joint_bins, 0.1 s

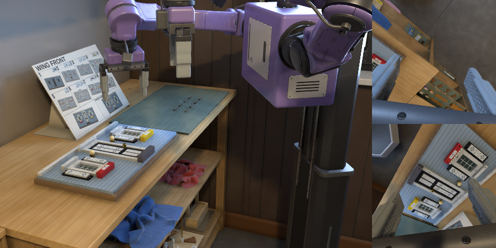R joints 96 -8 96 57 36 134 -90, 521 81 274, 4 -17 -98, 97 26 0, 94. L joints 165 62 40 114 -14 -121 81, 401 301 395, 0 0 -100, 0 100 0, 94. Torso joints 824. Base. Camera 513 1139 600, -14 -92 -37, -99 15 -1

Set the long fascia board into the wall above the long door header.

128 128 128 128 128 128 128 255 128 128 128 128 128 128 128 255 128 128 128 128
